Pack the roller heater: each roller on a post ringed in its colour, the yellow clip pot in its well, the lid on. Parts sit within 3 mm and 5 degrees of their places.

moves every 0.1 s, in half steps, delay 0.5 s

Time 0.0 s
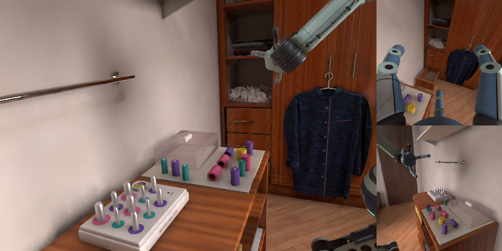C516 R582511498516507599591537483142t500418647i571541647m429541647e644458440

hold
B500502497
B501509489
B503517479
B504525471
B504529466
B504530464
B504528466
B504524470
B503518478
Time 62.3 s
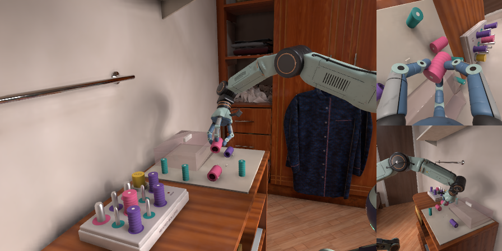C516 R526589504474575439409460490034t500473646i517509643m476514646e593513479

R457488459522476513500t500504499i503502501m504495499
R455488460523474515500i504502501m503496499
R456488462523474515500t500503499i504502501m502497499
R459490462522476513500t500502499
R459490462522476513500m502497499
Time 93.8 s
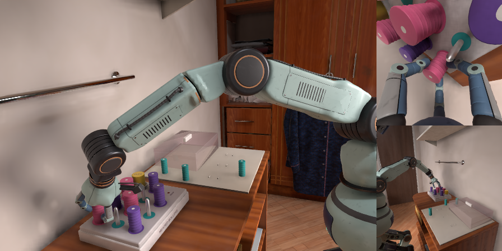C516 R435599407468582547456531416039t500471647i521512645m475515647e531514398

Ri506503501
hold
hold
R500470500499500503500
R504440503496500506500
R520422513493500513500
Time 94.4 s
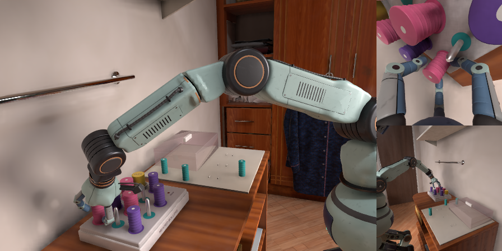C516 R434599407468582547456531416055t500463647i530517646m469518647e531514398

R539422525489502519500t500505500i496498500m505497500
R564438542485506519500
R580460554479508517500t500505500i496498500
R584478556473512518500t500504499i495497499m505498499
R583488555471514519500t500501500i499500500m501500500
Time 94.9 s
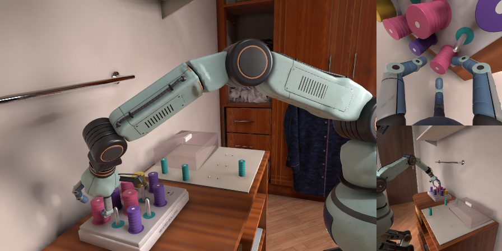C516 R436588408464582545455527415057t500463647i531518647m468518647e536504401

R579496550470514517500
R572498547470514515500
R567500545469516513500
R564502542470516511500
R563504540467516510500
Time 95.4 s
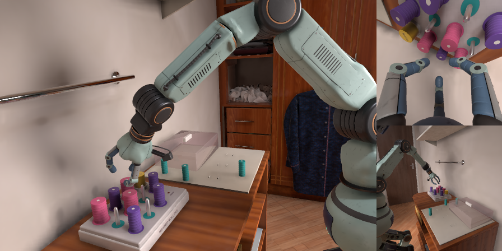C516 R453578419452581533446503416044t500470646i526515646m474515646e552481411

R563506540467514510500
R562506543466510513500
R562506543466508513500
R562508538467512510500
R560510535467518505500
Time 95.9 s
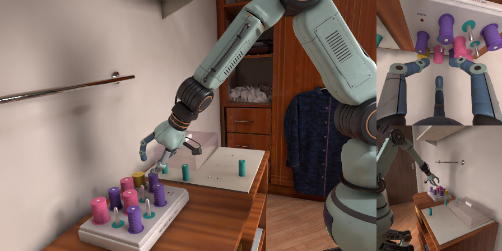C516 R472577431444581517437472428045t500469647i526516646m474515647e570469421

R556508537469520504500
R556508537470522502500
R556508537471524501500
R554510536471524501500
R554510536471524501500
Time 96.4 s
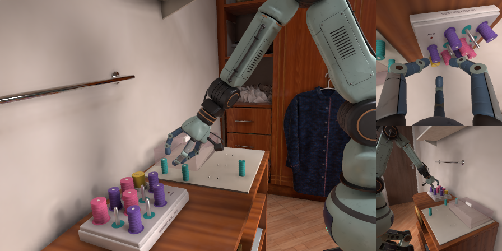C516 R489579441436577499435445448045t500469647i527516646m474515647e581464426

R554510536471524501500
R554510536473524500500
R551510535473524500500
R550510533473526500500
R551510535471526501500
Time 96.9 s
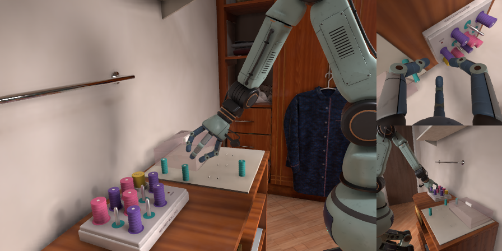C516 R504581451433574491429433481045t500469647i527516646m474515647e586463429

R553512534471526501500
R551514535473526500500
R550514533473526500500
R550514533474526502500
R552514532474526502500
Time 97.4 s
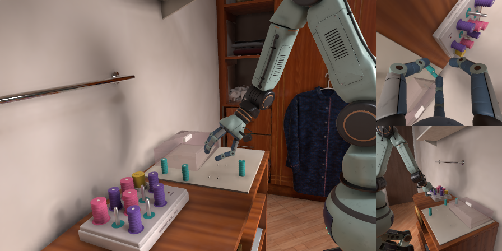C516 R520584461429570488429432519045t500469647i527516646m474515647e587464436

R553514534474526502500
R553516534474526502500
R553518534474528502500
R550522533475526504500
R547522530477524503500
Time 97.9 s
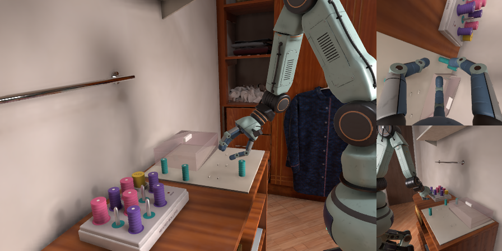C516 R533587470426566488438439549045t500469647i527516646m474515647e587466443

R534522523481518503500
R523520515486512503500
R511514508493506499500
R504506503497502499500
hold
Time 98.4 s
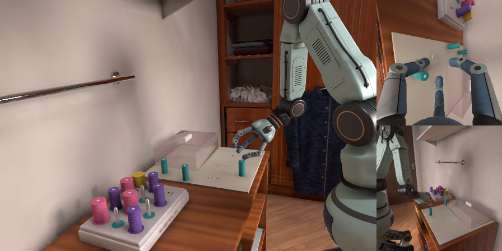C516 R547592479421561491455453576045t500469647i527516646m474515647e591471456

hold
R491512504
R482526509
R482532509
R488530504t500506500i495497500m505497500
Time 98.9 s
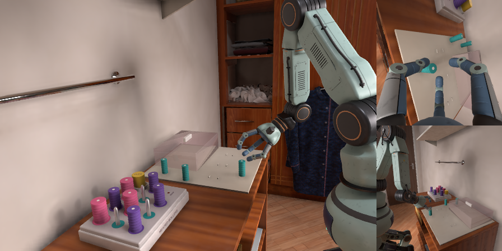C516 R551596482420559492462460584045t500469647i527516646m474515647e593475465

R493524499t500512500i490494500m510494500
R496520497t500508500i493495500m507496500
R498512501t500504499i495497498m505497498
Rt500503498i496497498m505496497
Rt500505498i495497498m506495498
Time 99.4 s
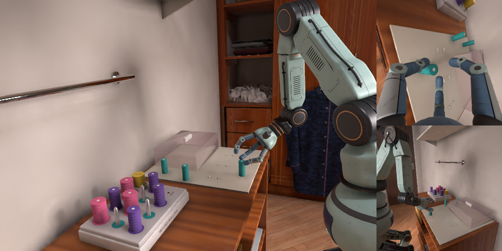C516 R548602483420559492462460583044t500471647i526515646m475515647e590480470

Rm504496499
hold
Rm504495498
R500498500
R500486500
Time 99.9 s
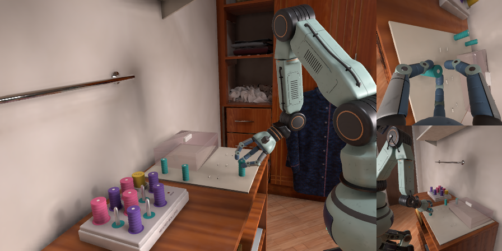C516 R547604483420559492462460583026t500478646i517510645m482511646e589483472

R500472500
R501452497
R499436498
R500430500
R500436500
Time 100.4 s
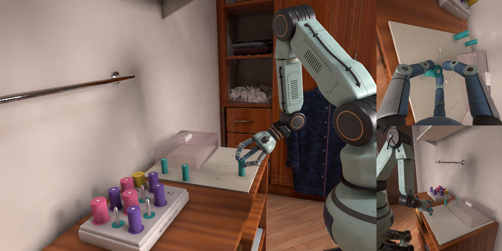C516 R547603483420559492462460583023t500479646i514508644m482512646e589481471

R500460500
hold
Rm503494498
hold
R496500497
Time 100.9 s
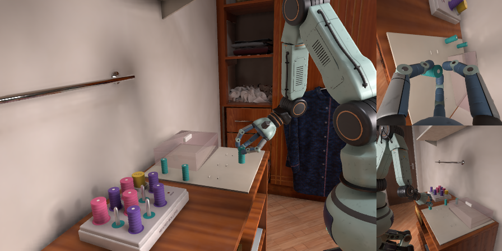C516 R548589483420560492462460583023t500479646i514508644m482512646e592472459

R478496487500502500500
R455492473502504499500
R435490459502508499500
R420488451500510500500
R413488447500510500500
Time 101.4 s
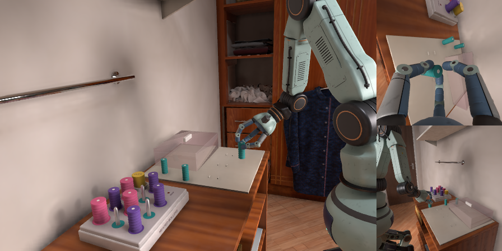C516 R547586483420560492462460583023t500479646i514508644m482511646e593469454

R413486447501512502500
R412486445501514502500
R412486445500514500500
R411486446500514500500
R411488446501514502500
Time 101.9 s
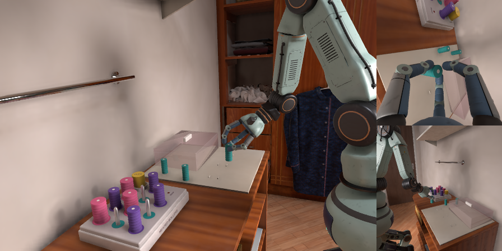C516 R531583474420560497467460585023t500479646i514508644m482511646e589466444

R411488448501514502500
R411490448500514500500
R410490445500514500500
R410490445500514500500
R411492446500514500500
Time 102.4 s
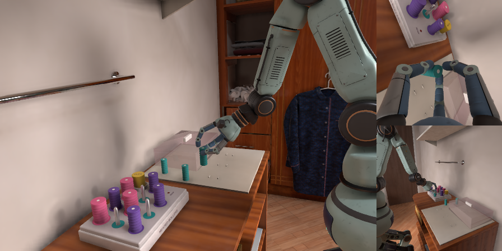C516 R507579459420559508479459589023t500479646i514508644m482511646e585463432

R411494448501514502500
R414496449501512502500
R420498453500510500500
R436502462498506501500
R455504473498504501500
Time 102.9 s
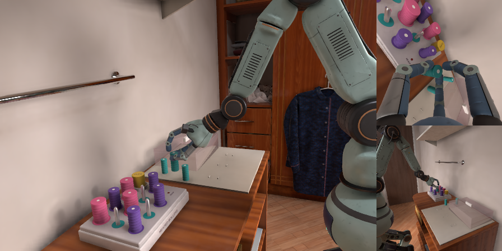C516 R480576443422559520492459591023t500479646i514508644m482511646e575466425

R477502485
hold
hold
hold
hold
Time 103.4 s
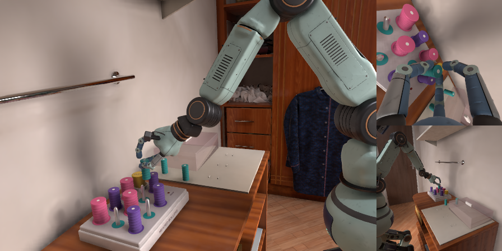C516 R460576432424559526499460591023t500479646i514508644m482511646e564473420

hold
R496512502501500502500
R493524504
R495526503501500502500
R498524501
R500528500
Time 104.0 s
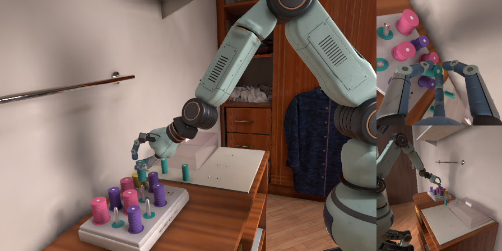C516 R460576431424559526499460592023t500479646i514508644m482511646e563473420

R500534500
R500544500
R501548502
R501542502
R500530500
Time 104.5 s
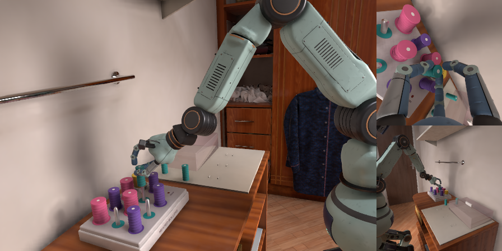C516 R458581432423558526500459591023t500479646i514508644m482511646e559476420

R500514500
hold
hold
R500502500t500502499m502497499
Rt500501500m501500500
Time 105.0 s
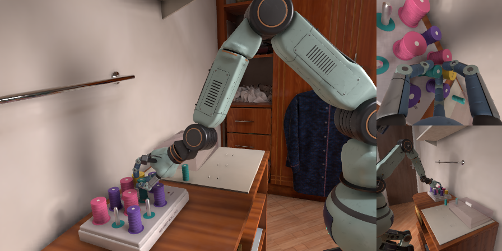C516 R458593432423558526500459591023t500479646i514508644m482510646e551483420

Rt500498500i502501500m498501500
Rt500496500i504502500m496502500
Rt500494500i507504501m494502500
Rt500495500i507504502m495502500
Rt500498500i506504502
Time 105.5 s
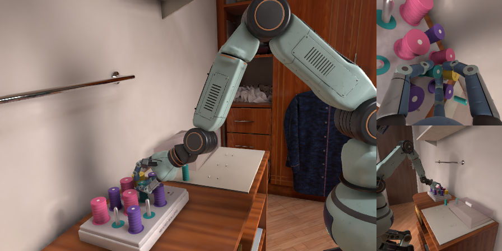C516 R458594432423558526500459591023t500479646i514508644m482510646e551483420

Rm499501500
hold
hold
R500474500
R501450506500502500500i501500500
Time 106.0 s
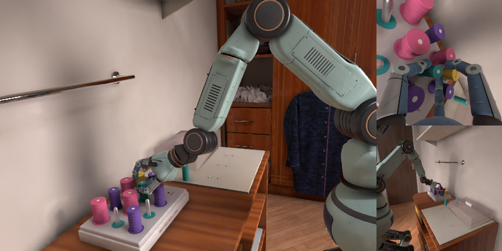C516 R459595432423558526500459591035t500473646i520511645m477513646e551484420

R507444532500508500500
R512454564500512500500t500497500i503502500m498502500
R515476584500516500500
R516494595501520502500m498501500
R517508597501522502500
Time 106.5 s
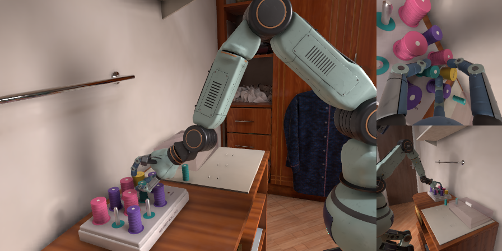C516 R459589432423558526500459591039t500473646i523513646m476514646e554480420

R517516597501522502500
R519520596503522501500
R519524596503522501500
R518526594501522502500
R516528595501522502500
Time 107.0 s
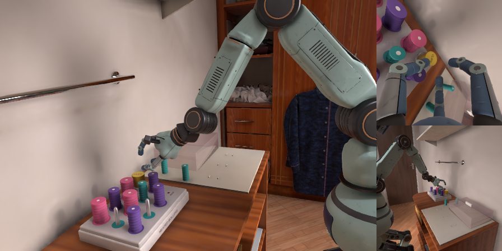C516 R462583452427557537513459590044t500470646i526515646m474515647e559477425

R515530589500520500500
R515528580500516500500
R513524561501510502500
R510522542501508502500
R504512522
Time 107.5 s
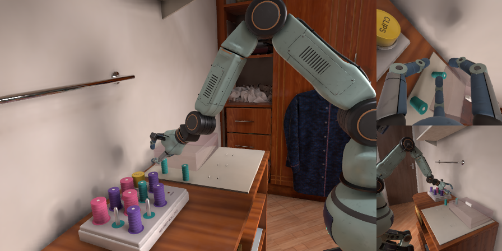C516 R467589478435556551531459586045t500470646i526515646m474515647e556482433

hold
hold
hold
hold
R494512510
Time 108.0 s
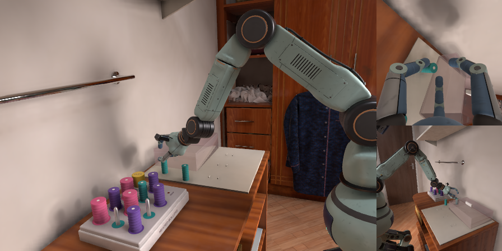C516 R471596496441556558541459581045t500470646i526515646m474515647e552488441

R490522521501498497500
R491528518
R493528513500500500500t500506500i496497500m505497500
R495526507t500503500i499499500m502499500
R496520502t500504499i494497498m506497498
R500512500t500505500i496498500m504498500
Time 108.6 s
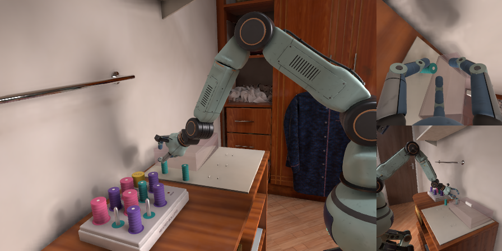C516 R470598498441556558541459581045t500470646i526515646m474515647e551490442

Rt500504500
Rt500503501i498499501m502498501
R500500500t500504500i497498500m504498500
Ri496498500
Rt500501499i499499499m502499499
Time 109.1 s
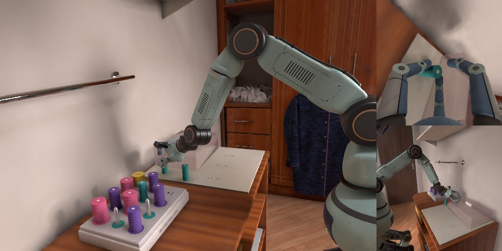C516 R469604500441556558541458581036t500474646i522513646m478513646e547495445

R500498500t500504498i496498498m505496497
R500486500i497498498
R500472500i497498499
R499452498
R500436500m503496499
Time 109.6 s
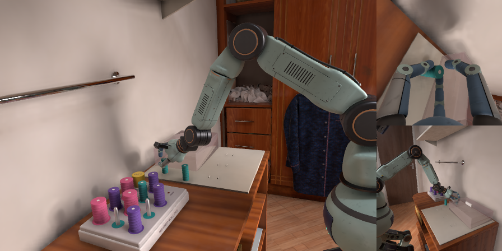C516 R469605500441556558541458581026t500479647i518510646m482512647e547496445

R500430500
R500434500
R500460500
R500486500
hold
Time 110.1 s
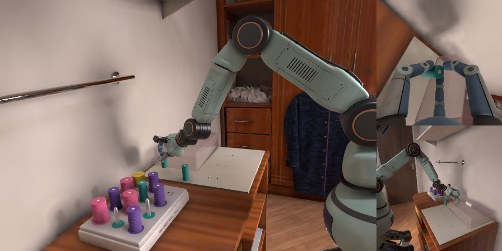C516 R469597500441556558541458581023t500479646i514508644m483511646e550492443

hold
R495498476500498500500
R487492448500496500500m503495498
R482488424502494499500
R479486410500492500500
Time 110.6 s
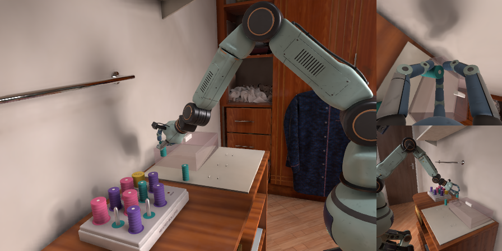C516 R469586500441556558541459581023t500479646i514508644m483511646e556484441

R476482403500490500500
R478482402499488498500
R476482403499488498500
R476482403497488499500
R477484400498486501500
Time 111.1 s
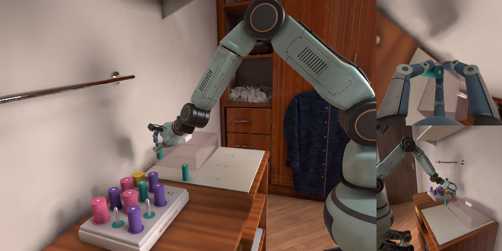C516 R466584487439556556538458583023t500479646i514508644m482511646e556482436

R478486402500486500500
R476486403499486498500
R476488403499486498500
R475490401500486500500
R476492403498488501500
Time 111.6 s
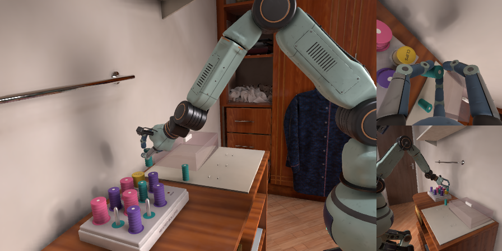C516 R459579460434557549528459587023t500479646i514508644m482511646e557478426

R477494400497488499500
R477498400499488498500
R477506404500488500500
R479510412500490500500
R483512430500494500500
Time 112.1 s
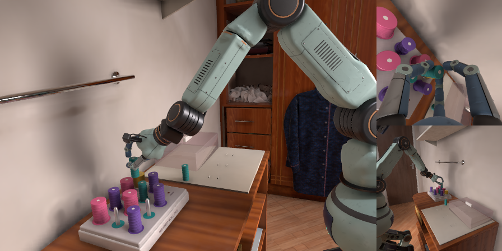C516 R452575430428557539516459590023t500479646i514508644m482511646e557478416

R488512450500496500500
R494508474
R498502492498498501500
hold
hold
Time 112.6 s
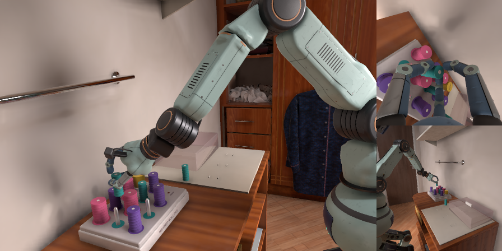C516 R446577407426558533508459591023t500479646i514508644m482511646e553481408

R500508500
R500518500503500501500t500504499m503494498
R501522502
R500522500
R500526500
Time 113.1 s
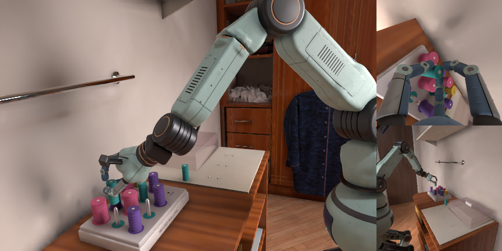C516 R445578402425558531507459591023t500479646i514508644m482511646e552483405

R500534500
R500544500
R500548500
R500542500
R500530500
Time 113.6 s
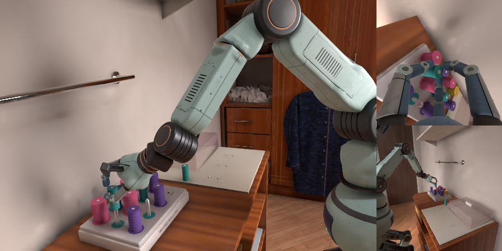C516 R445583402425557532507458591023t500479647i514508644m482510646e549485404

R500514500
hold
hold
Rt500502499m502498499
Rt500501500m500499500
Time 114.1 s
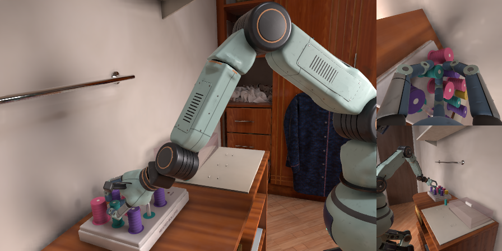C516 R445595402425557532507458591023t500479647i514508644m482510646e543492403

Rt500498500i502501500m498501500
Rt500495500i504502500m496502500
Rt500493500i506504501m495503500
Ri507504502
Rt500498500
Ri504502501
hold
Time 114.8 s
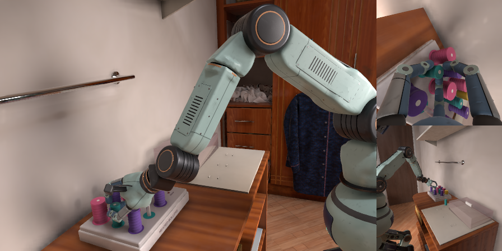C516 R445595402425557532507458591024t500479647i515508644m481511646e543492403

hold
R500474500
R503448505
R519440529
R534446555t500497500i503502500m498502500
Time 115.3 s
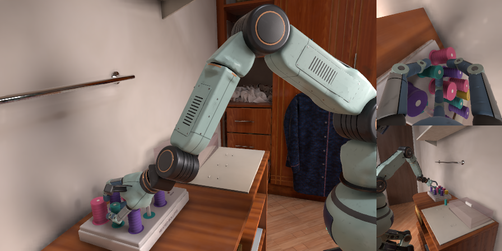C516 R445595402425557532507458591039t500472647i523513646m476513647e543492403

R547462575
R555482584500502500500
R558494589
R556500590m499500500
R555506589500502500500
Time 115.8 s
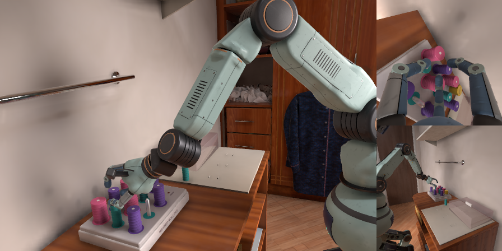C516 R448585406425557532507458591039t500472647i524513646m476514647e548486405

R557510588
R556512586
R557514588500502500500
R556518586
R555520587501502502500
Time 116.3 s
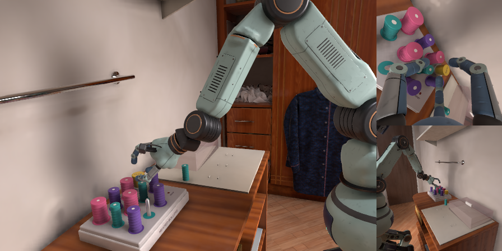C516 R464582432425557533508459591045t500469647i526515646m474515647e560475418

R555520587
R555524584500502500500
R554530581
R546532573
R535532556
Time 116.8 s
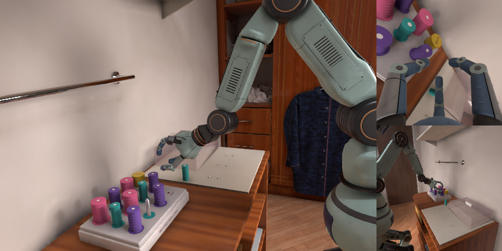C516 R478585454425557533509459591045t500469647i526515646m473515647e565473426

R521528534
R511518517501502502500
hold
R500500500500500500500
hold
